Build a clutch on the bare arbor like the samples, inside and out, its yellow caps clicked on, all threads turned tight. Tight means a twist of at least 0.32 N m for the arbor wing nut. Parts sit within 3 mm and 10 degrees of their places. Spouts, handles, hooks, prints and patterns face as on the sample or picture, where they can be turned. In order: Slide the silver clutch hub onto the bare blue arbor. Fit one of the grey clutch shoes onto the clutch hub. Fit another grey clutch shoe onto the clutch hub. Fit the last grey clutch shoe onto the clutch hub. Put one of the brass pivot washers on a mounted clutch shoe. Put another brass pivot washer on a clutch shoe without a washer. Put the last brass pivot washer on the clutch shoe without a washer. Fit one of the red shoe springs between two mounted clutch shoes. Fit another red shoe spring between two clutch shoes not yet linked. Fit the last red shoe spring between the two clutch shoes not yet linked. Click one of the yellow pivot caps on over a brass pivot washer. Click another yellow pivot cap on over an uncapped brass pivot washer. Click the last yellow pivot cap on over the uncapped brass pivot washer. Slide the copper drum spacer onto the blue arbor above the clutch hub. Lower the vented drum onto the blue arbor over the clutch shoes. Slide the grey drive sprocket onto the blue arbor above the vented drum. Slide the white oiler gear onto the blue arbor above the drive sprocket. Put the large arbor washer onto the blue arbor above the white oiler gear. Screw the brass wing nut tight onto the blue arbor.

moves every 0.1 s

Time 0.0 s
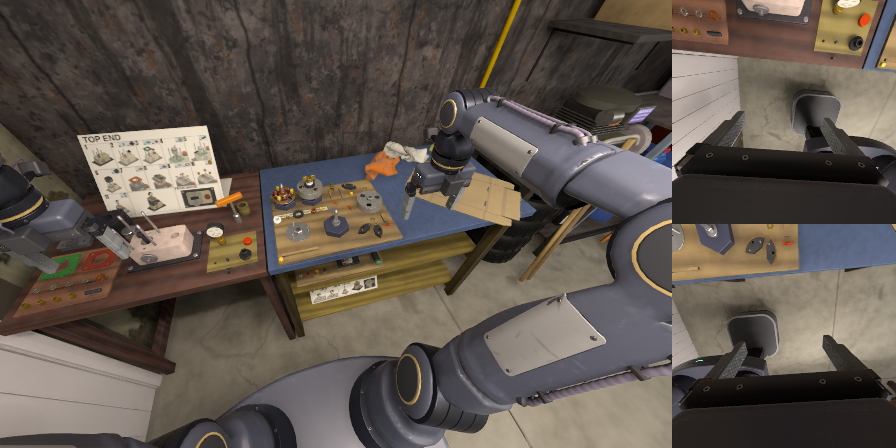C548 R555597351500600500596500527110e571534274 L383593312500600500596500527110e415535241

R500499499 L500499499
B503497500
B510491500
B519482499
B528474499
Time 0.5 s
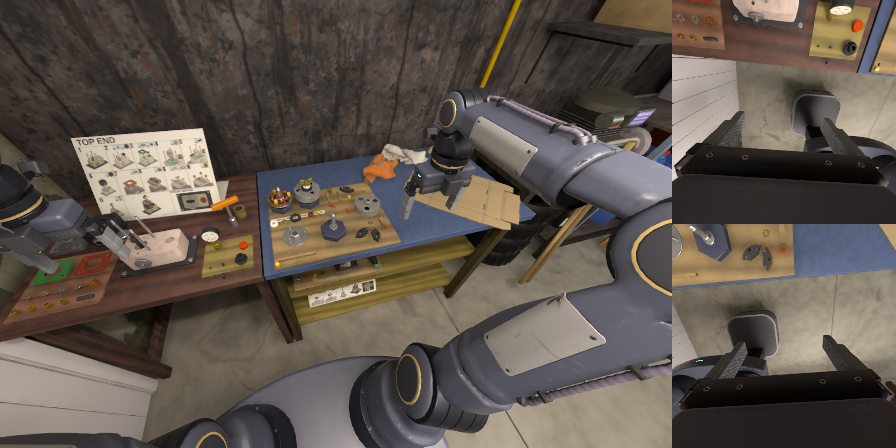C548 R555597351500600500596500527110e570534273 L383593312500600500596500527110e415535240

R503502502 B535467499
B540462499
L501500500 B544458499
B546456499
B545458499
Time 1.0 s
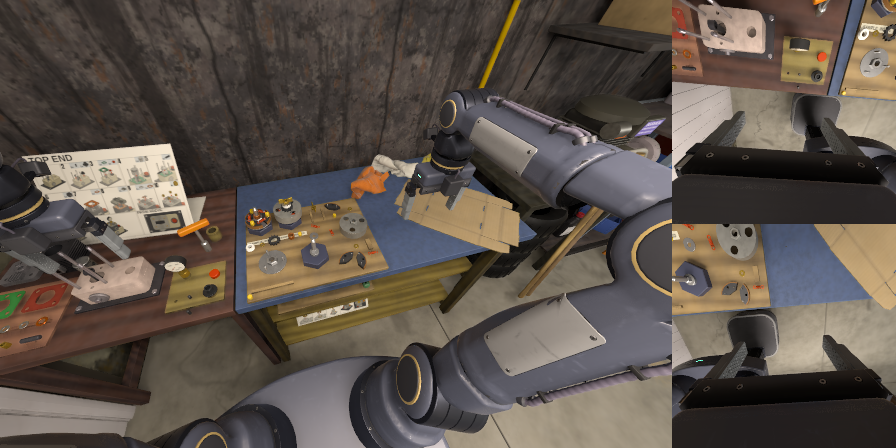C548 R555598351500600500596500527110e569534271 L383593312500600500596500527110e413535237

B541461499
B538465499
B531471499
B523478499
B513487499
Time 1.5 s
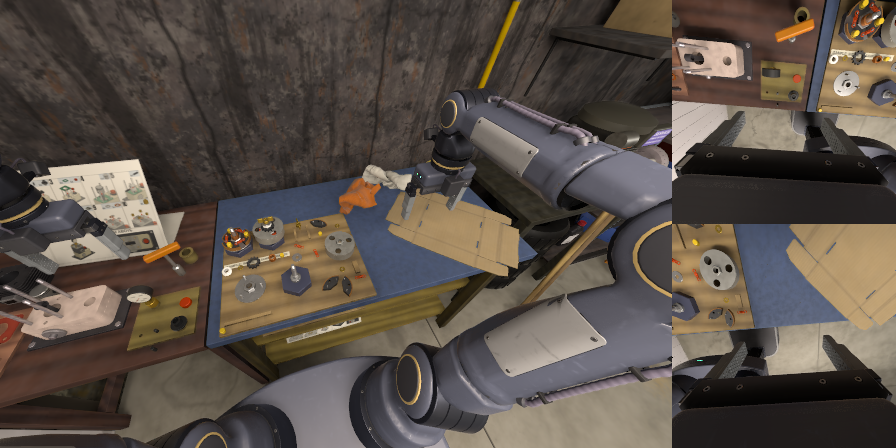C548 R555598350500600500596500527110e570534272 L383593312500600500596500527110e414535239

hold
hold
hold
hold
hold
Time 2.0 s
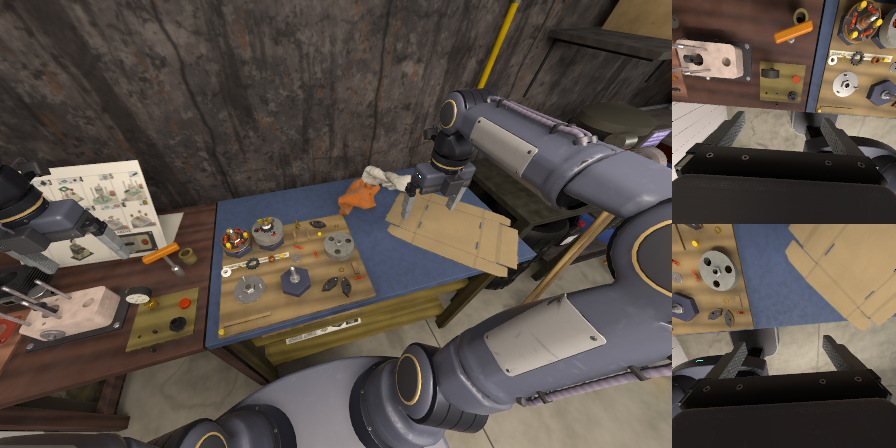C548 R555597351500600500596500527110e571534274 L383593312500600500596500527110e415535241

hold
hold
hold
hold
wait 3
L501501500
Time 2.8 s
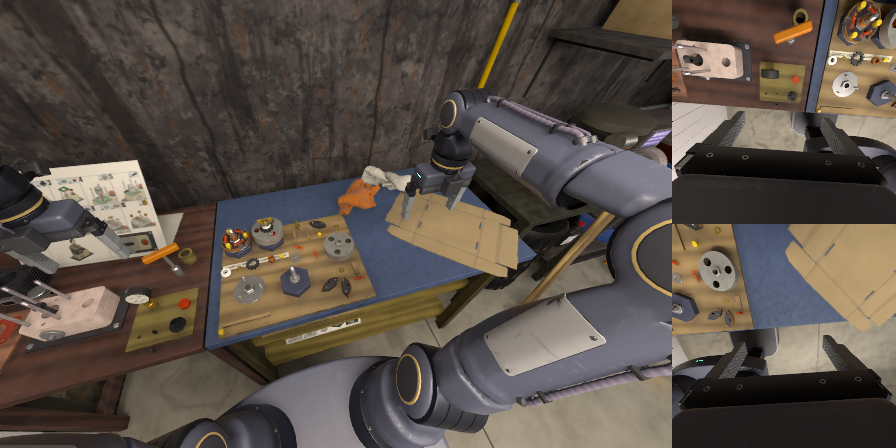C548 R555598351500600500596500527110e571534274 L383593312500600500596500527110e415535241

L507506502
L514513504500501500500
L522521507500502500500
L528529509500503500460
L532532511500503500460
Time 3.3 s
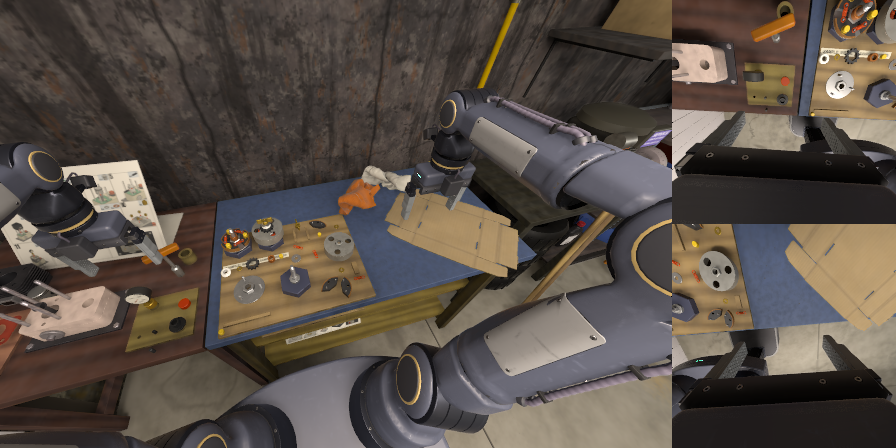C548 R555598351500600500596500527110e571534274 L392603316500600499597500524110e415535242

L533533511501502500460
L534535511501502500460
L533535511500503500460
L532534511500503500463
L533535511500503499500
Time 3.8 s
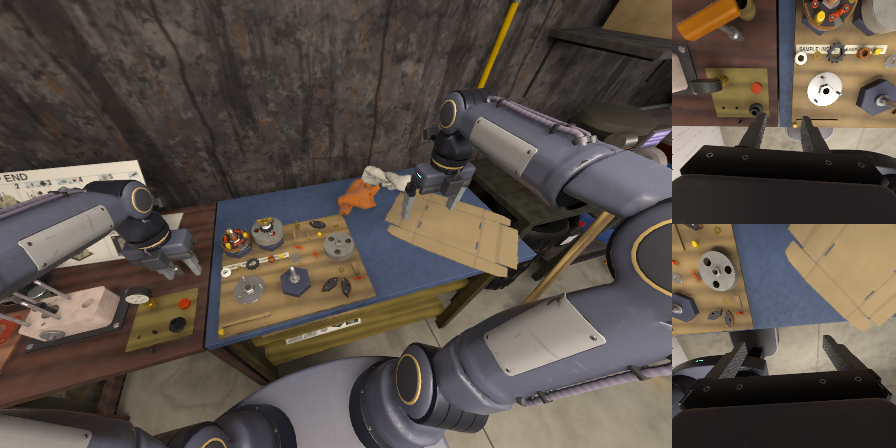C548 R555598351500600500596500527110e571534274 L412624323500600499598501519043e415536250

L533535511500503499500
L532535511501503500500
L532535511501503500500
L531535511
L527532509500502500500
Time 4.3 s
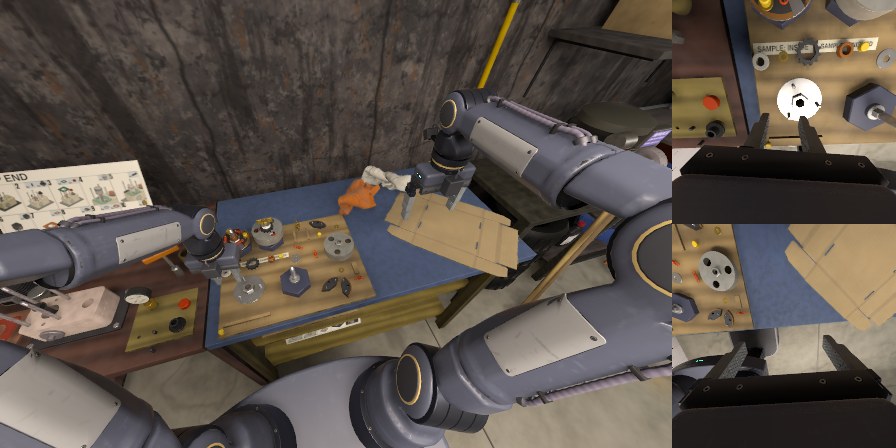C548 R555598351500600500596500527110e571534274 L429644330500600499599500514042e417539266

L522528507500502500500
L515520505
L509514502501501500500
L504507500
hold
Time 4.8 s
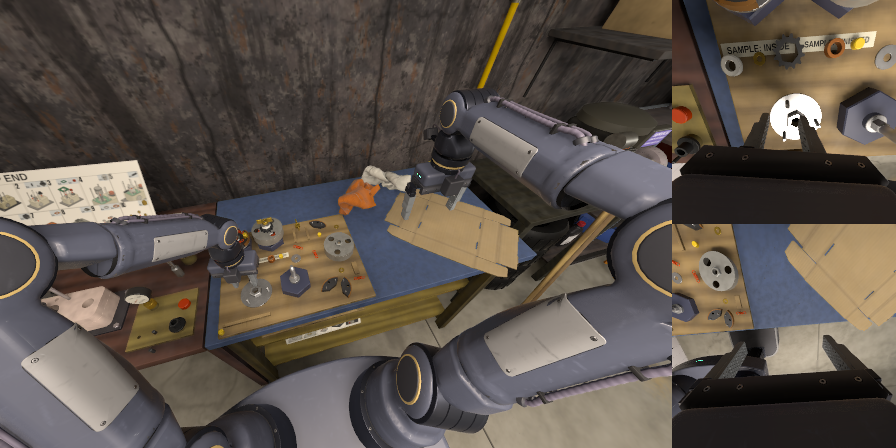C548 R555598351500600500596500527110e571534274 L435653332500600500599500512042e419542275

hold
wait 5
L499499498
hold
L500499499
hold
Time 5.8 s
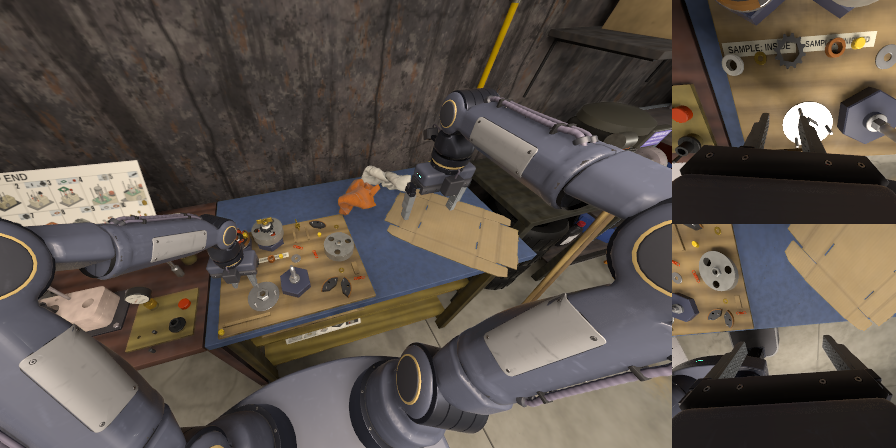C548 R555598351500600500596500527110e571534274 L435652332500600500599500512042e419542275

L501499499
L507499496500499500500
L515498493
L521498491500499500500
L524499489500498500500
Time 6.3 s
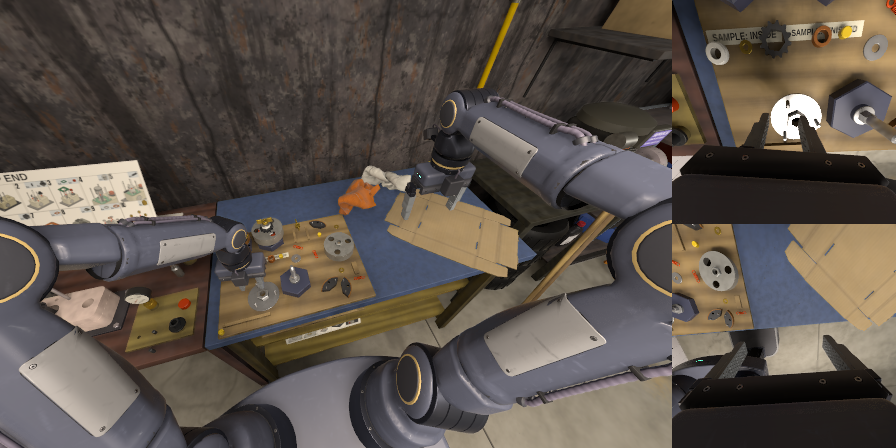C548 R555598351500600500596500527110e571534274 L442652329500600500599500514042e421541274

L519500491
L513501494500499499500
hold
L502500498
hold
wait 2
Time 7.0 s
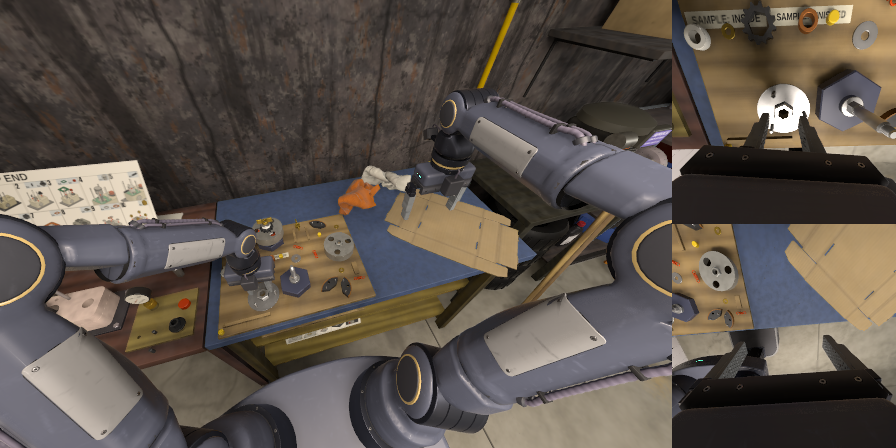C548 R555598351500600500596500527110e571534274 L447652327500600500599500515042e424540274

L499507500
L499514500
L500516499
L500513498
L500509499
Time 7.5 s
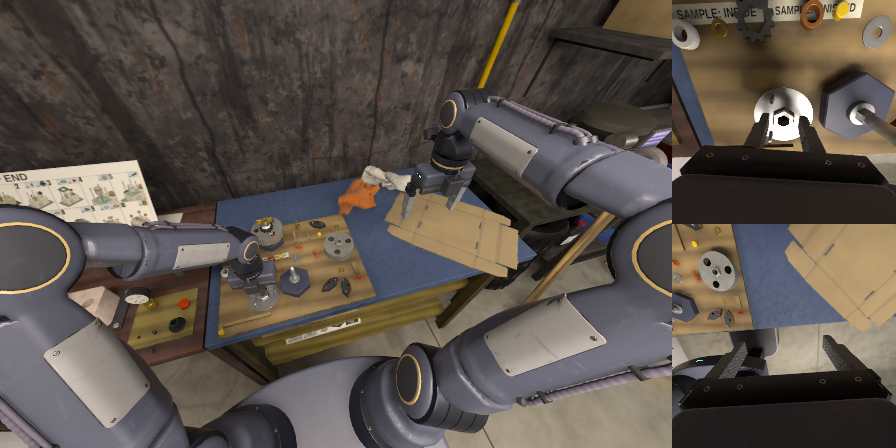C548 R555598351500600500596500527110e571534274 L447659327500600500599500515042e424542279

L500506499
hold
hold
L500499499500500500485
hold
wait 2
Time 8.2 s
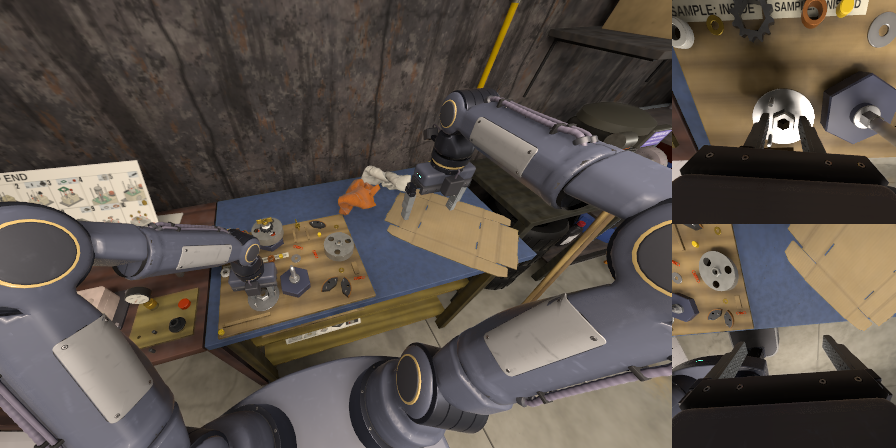C548 R555598351500600500596500527110e571534274 L447660327500600499599500515037e425543280

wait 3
L500499499500500500496
hold
hold
L499494499
L499487499
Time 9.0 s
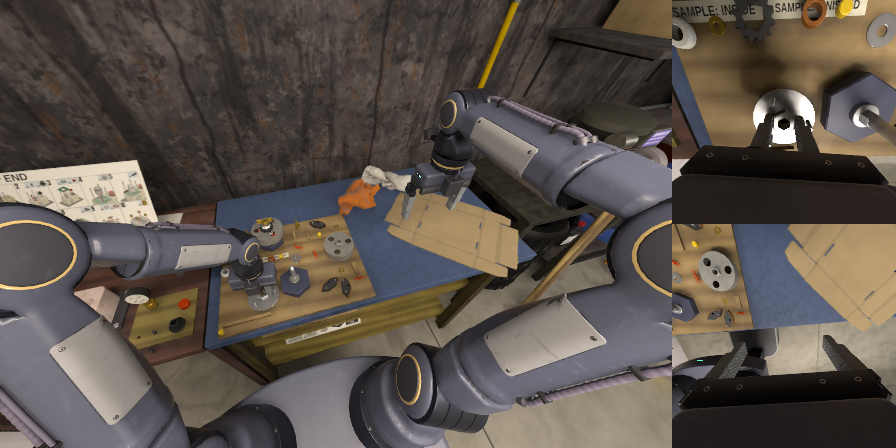C548 R555598351500600500596500527110e571534274 L447659327500600499599500515030e424543279

L500479499
L501472499
L503463501501499500500
L507458503
L513458505500498500500
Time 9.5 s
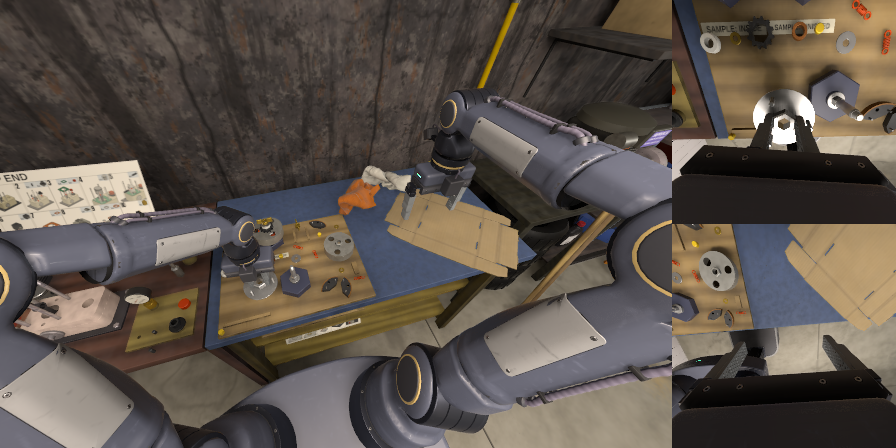C548 R555598351500600500596500527110e571534274 L449641328500600500599500516030e424538269

L520461509500497500500
L529469513500495500500
L535479515500494500500
L534492514500495500500
L528501512500495500500
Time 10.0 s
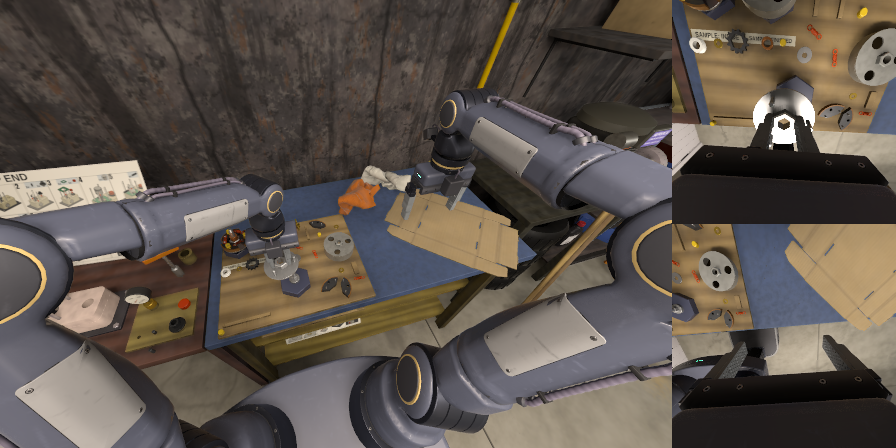C548 R555598351500600500596500527110e570534274 L465630335500600499597500525030e430537272

L518506508
L510508504
L503505501501499500500
hold
L500499498500500500500
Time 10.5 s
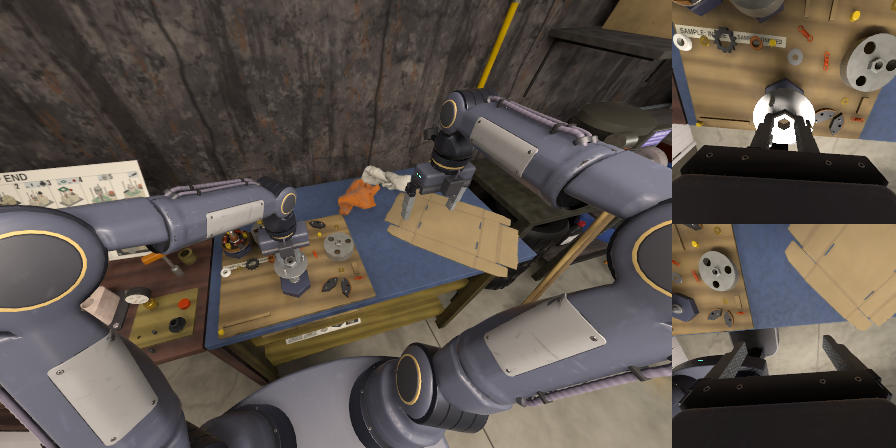C548 R555598351500600500596500527110e571534274 L469633337500600500596500528030e434539277

hold
L499498499
hold
hold
L500499499
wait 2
L499508498
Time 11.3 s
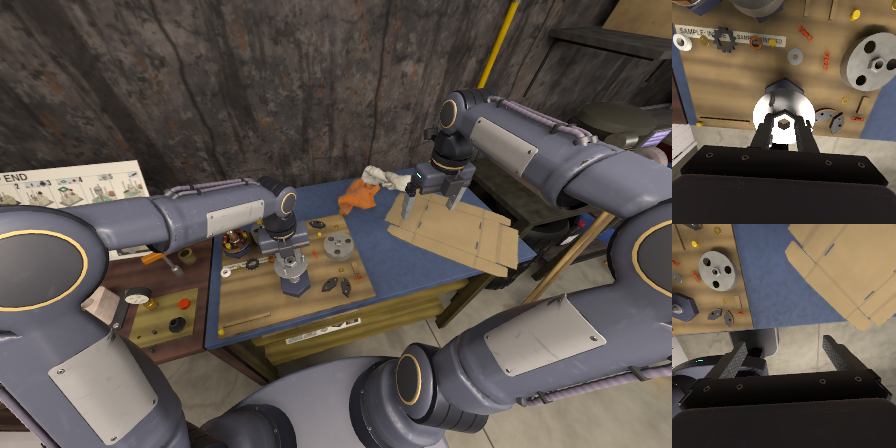C548 R555598351500600500596500527110e571534274 L469633337500600500596500528030e434539277

L499518498
L499521499500501500500
L500521499
L500520498
L499519498
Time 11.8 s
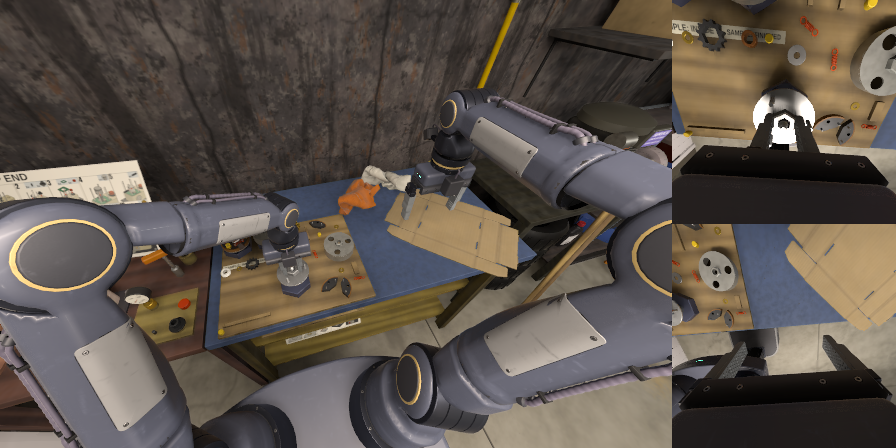C548 R555598351500600500596500527110e571534274 L469644337500600500596500527030e435542282

L499514499
L500508499
L500507499
L500508499
L500506499
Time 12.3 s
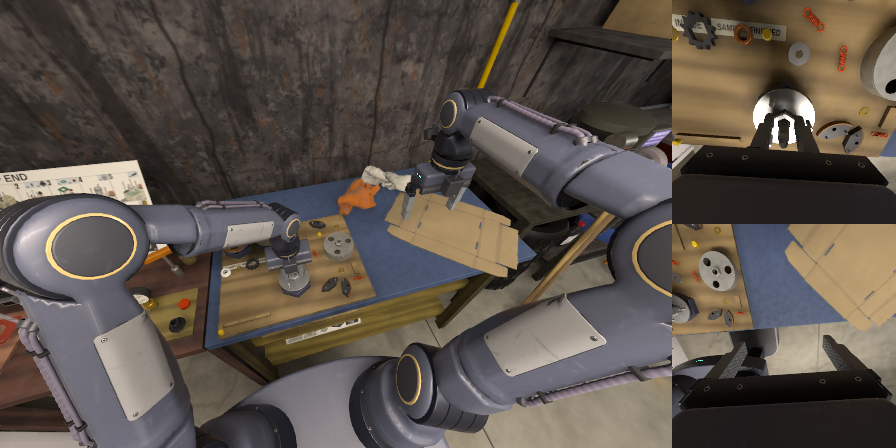C548 R555598351500600500596500527110e571534274 L469651337500600500596500527030e437543285

L500502499
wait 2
L500500499500500500510
L500500499500500500504
R495503502500501500500 L500496499
R488508506500502500500 L500488499
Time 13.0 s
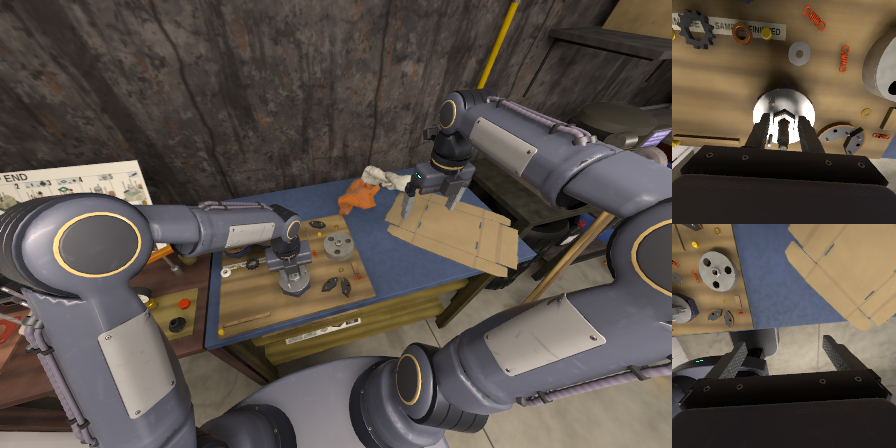C548 R554598351500600500596500526110e571534275 L469651337500600499596501527039e437544286

R478515512500504500500 L499478499
R469522518500506500500 L499468499
R463527521500507500500 L493463496
R461529522501507500500 L482463491500502500500
R460528523501507500460 L470468485500504499500
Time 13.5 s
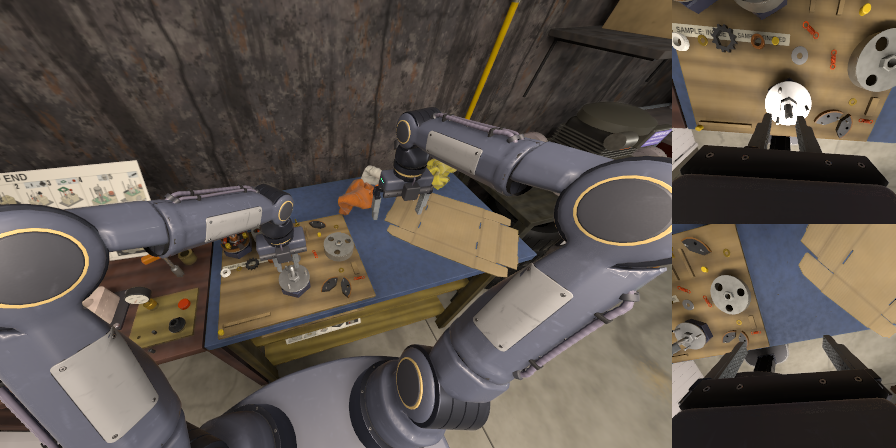C548 R538611361500600499599500516110e569537291 L466635336500600500597500526034e432539275

R459529524500507500460 L460474480500505500500
R461529523500507500460 L455480478500506500506
R462529523501508500500 L454484478500506500500
R461529523501508500460 L453485477500506500500
R461528523501507501470 L454486478500506501500
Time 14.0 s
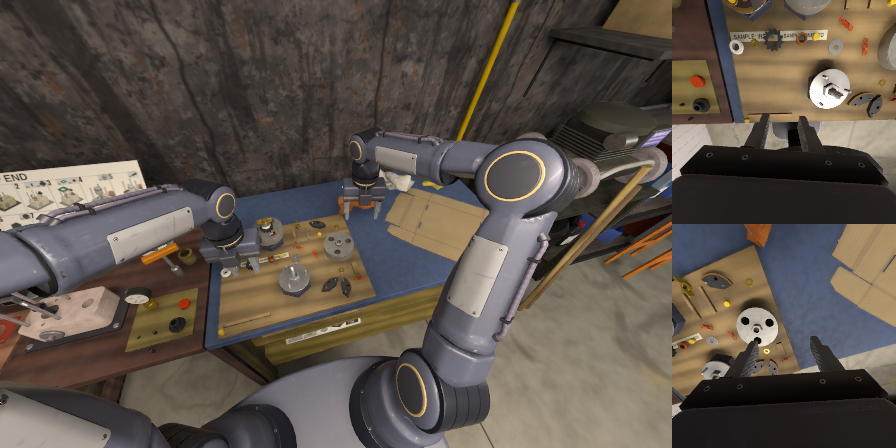C548 R517627374501600499600499501067e560546314 L443624325501600500599499515040e421535255

R461529523501507501500 L453486477499506501500
R462529523501507500500 L453487477499506500500
R462529523501507500500 L456489479500505500500
R462529524500508500500 L460491481500505501500
R465527522500507500500 L470493485500504501500
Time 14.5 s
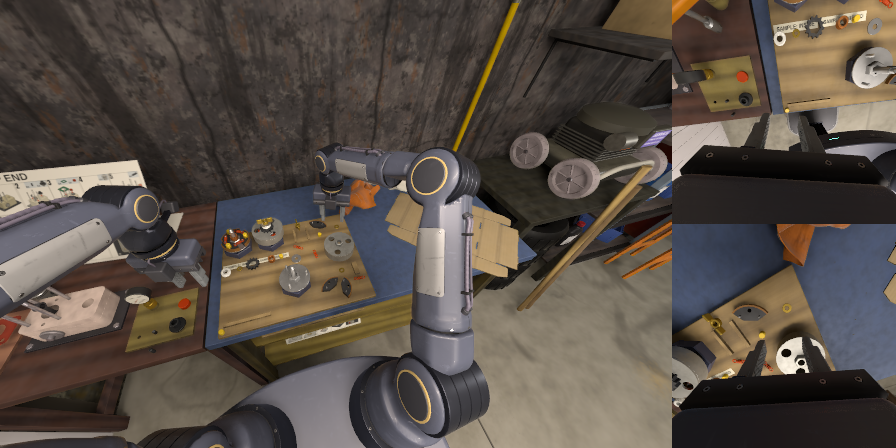C548 R495644388500600499599499487051e543560331 L418618313500600500600500504040e418534239

R468525520501506501500 L479495490500503500500
R475520516501505501500 L489498493
R483514511501503500500 L496499497
R491508506 L500499499
R497502502
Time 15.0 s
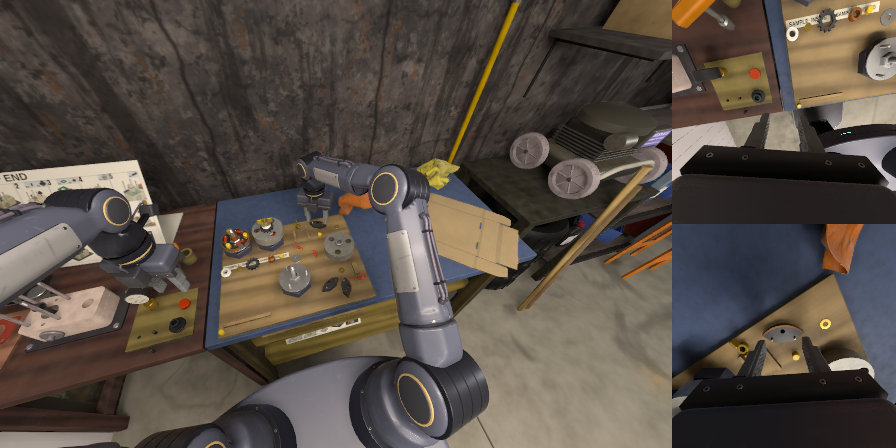C548 R483654395501600500598499480051e531571338 L412617310500600500600500502040e418534235

R500500500500501501500
R501499499
R501499499500500500500
R501499499
hold
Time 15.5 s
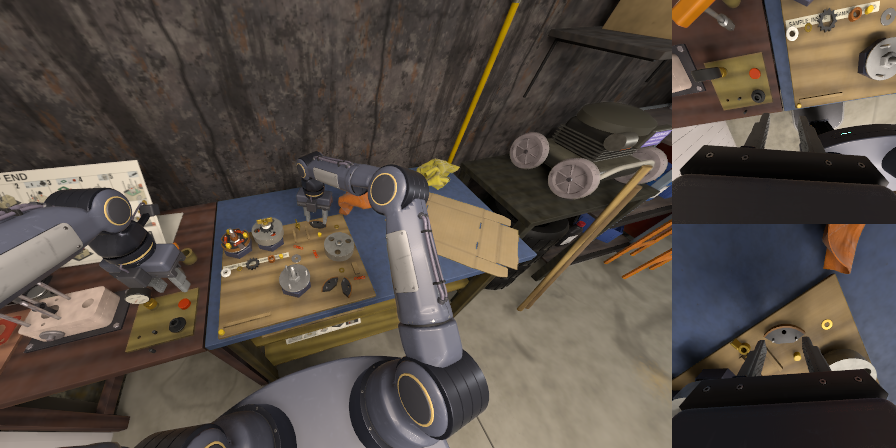C548 R483654396500600500598500479051e530571338 L412616310500600500600500502040e418534236

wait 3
R501498498 L502500499
hold
R501499499 L501499499
hold
hold
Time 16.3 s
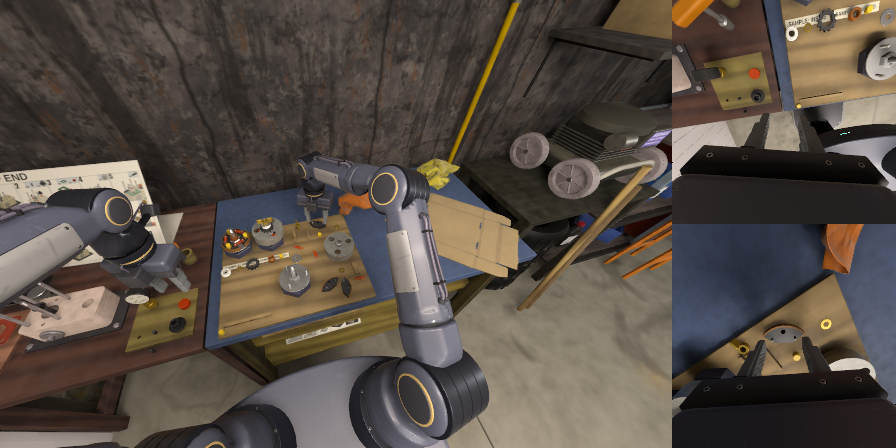C548 R483654395500600500598500479051e531571338 L412617310500600500600500502040e418534236

R501504500
R501508500
R501509500
R501508499
R501506499
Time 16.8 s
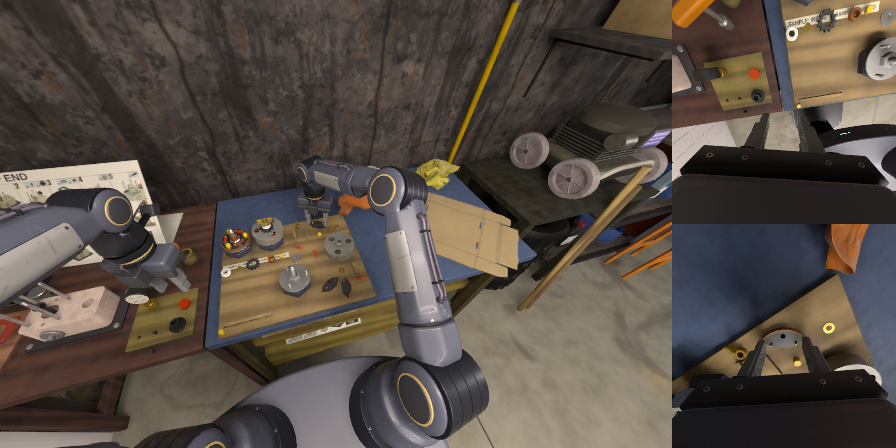C548 R483658396500600500598500479051e530573339 L412617310500600500600500502040e418534235

R500503499
hold
hold
R501499499500500500484
R501499499
Re503503502
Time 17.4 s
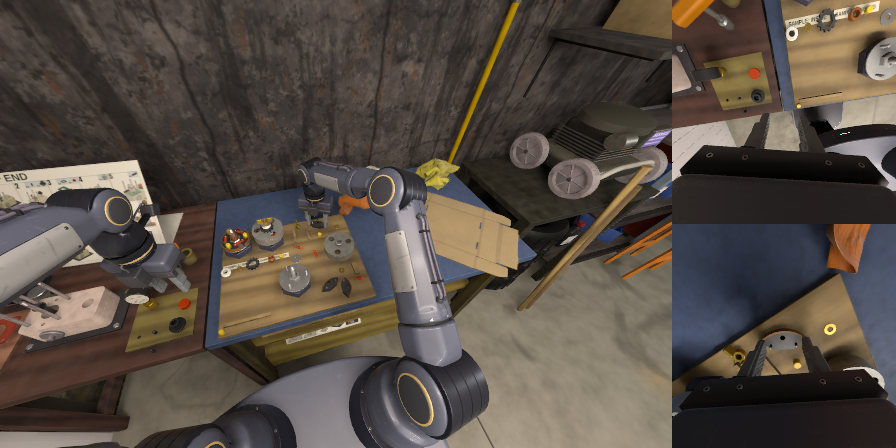C548 R483659396500600500598500479051e530573339 L412617310500600500600500502040e418534236

hold
hold
hold
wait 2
R500494499
R500487498
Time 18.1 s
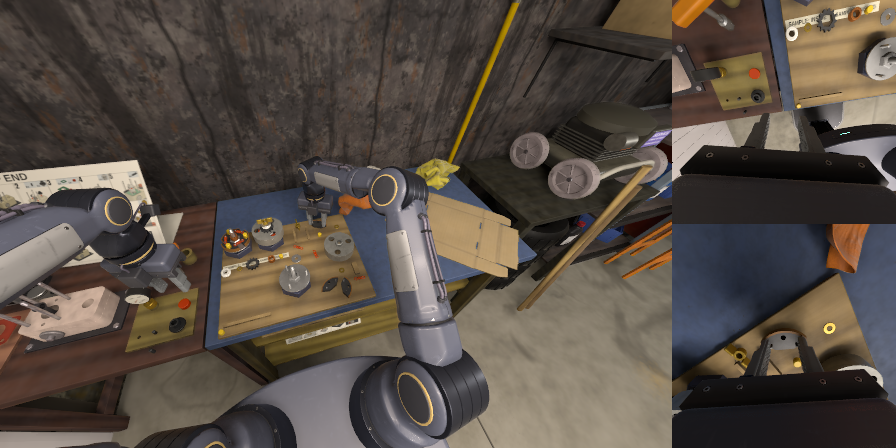C548 R483657395500600499598500479039e531573339 L412617310500600500600500502040e418534235

R498482493501496500500
R496480485500492500500
R493481476500488500500
R491484470500485500500
R490487467500483500500
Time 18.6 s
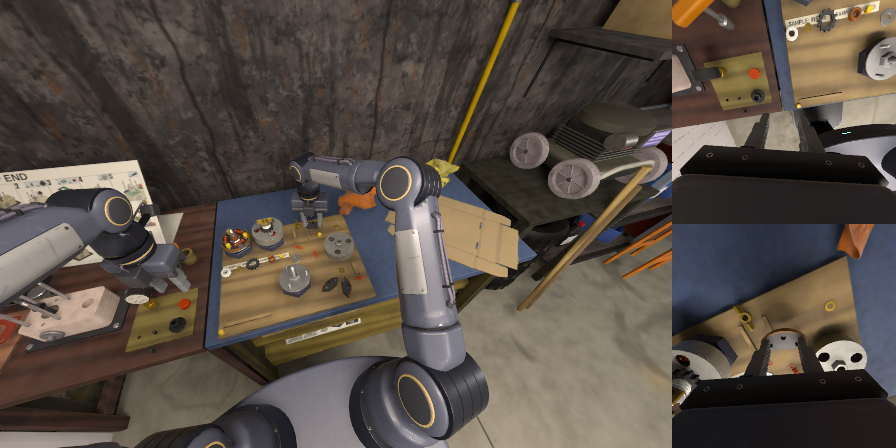C548 R479648384500600500600500500039e533565334 L412617310500600500600500502040e418534236

R490489467500483500500
R490490467500482500500
R490490466499482500500
R490490466499482500500
R490491467500483500500
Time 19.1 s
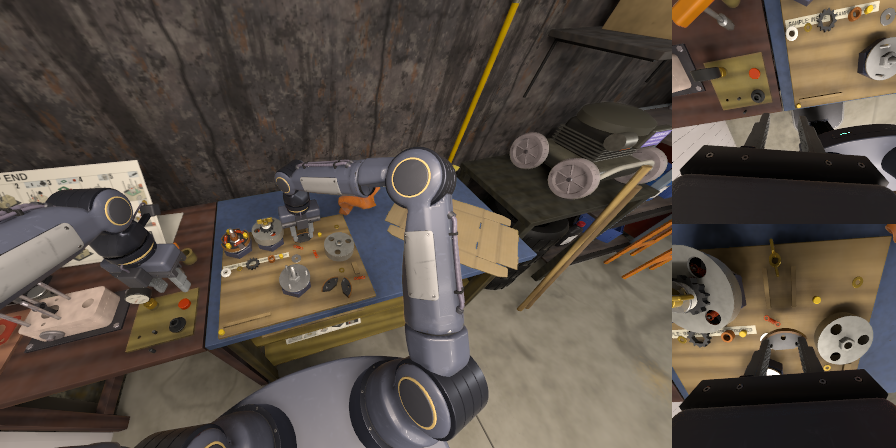C548 R474643367500600500594500533039e535557328 L412617310500600500600500502040e418534236

R490492467500483500500
R489493465500482501500e503493494
R490493466500482501500
R490494467500483500500
R491494470500485500500
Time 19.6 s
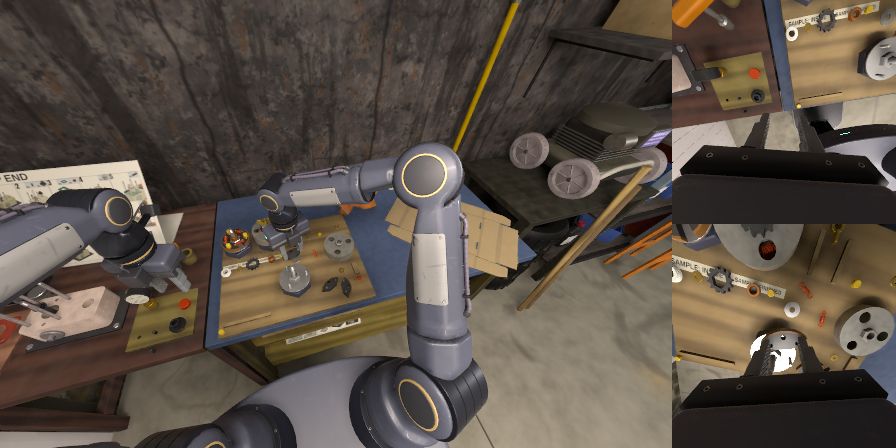C548 R467640349500600500579500562039e536552324 L412617311500600500600500502040e418534236

R492495474499487500500
R495497481499490500500
R497499488500494500500
R499499494500497500500
hold
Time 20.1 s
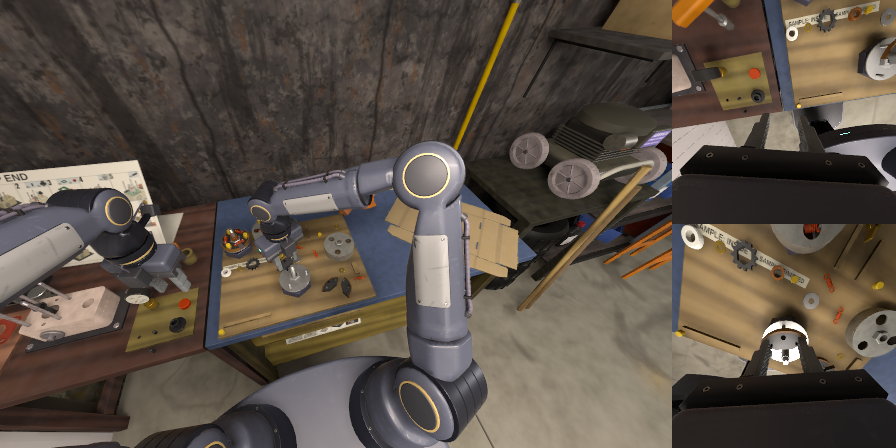C548 R465639341500600500569500572039e535551322 L412617311500600500600500502040e418534236

hold
hold
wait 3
R501505500
R501510500
R501510499
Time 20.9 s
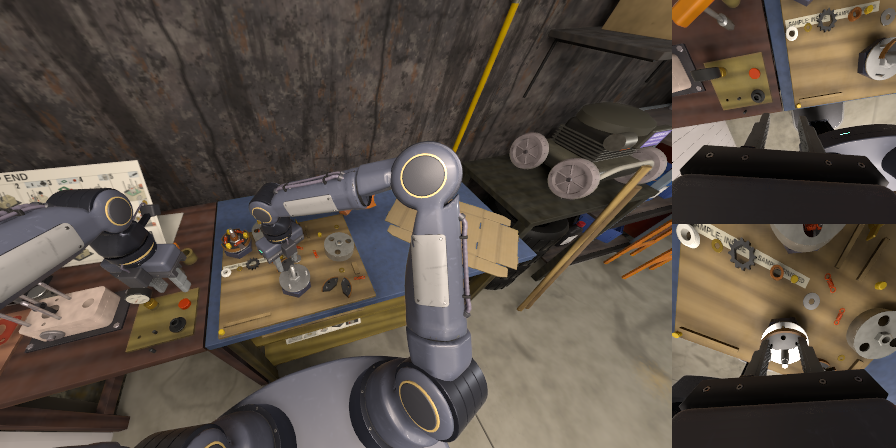C548 R465642342500600499570500572039e534552323 L412617311500600500600500502040e418534236

R501507499
R501507499
R501509499
R500510500
R501509500
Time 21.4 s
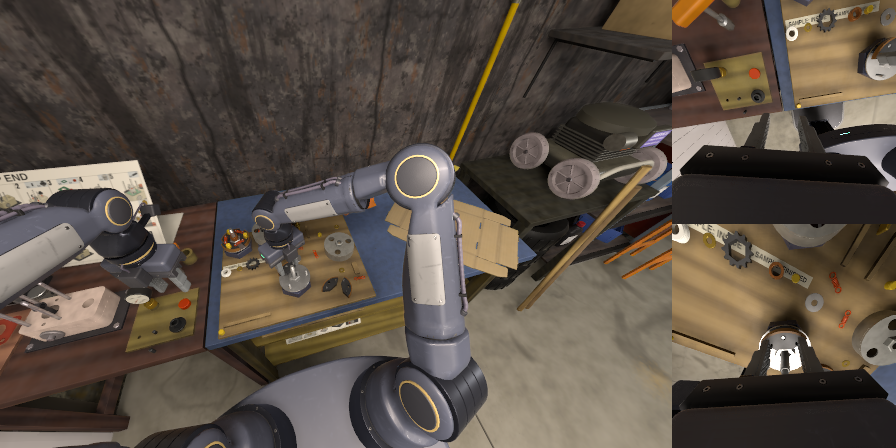C548 R465647342500600500570500572039e533553324 L412617311500600500600500502040e418534236

R501506499
R501503499
hold
hold
R500500499500501500510
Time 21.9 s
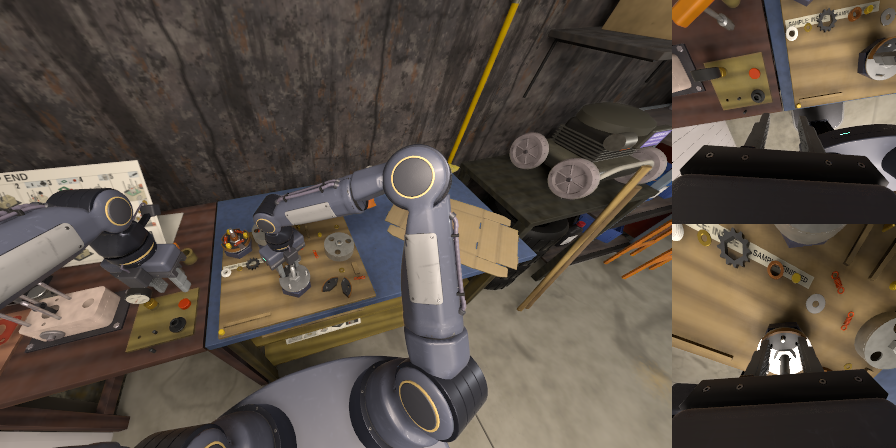C548 R465649342500600500570500572039e532554325 L412617311500600500600500502040e418534236

R500500499500501500504
hold
R501500499
hold
hold
R501498499
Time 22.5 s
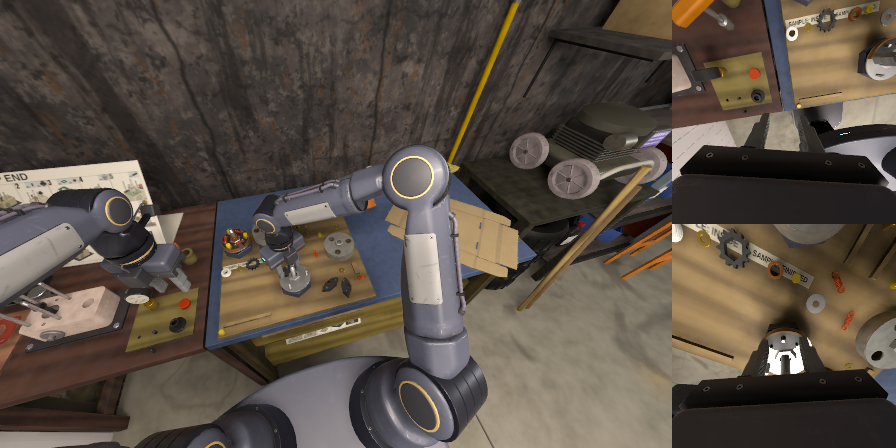C548 R465649342500600500570500571043e532554325 L412617311500600500600500502040e418534236

R501492499
R501483499
R502474499
R506468498
R518467496e523487487
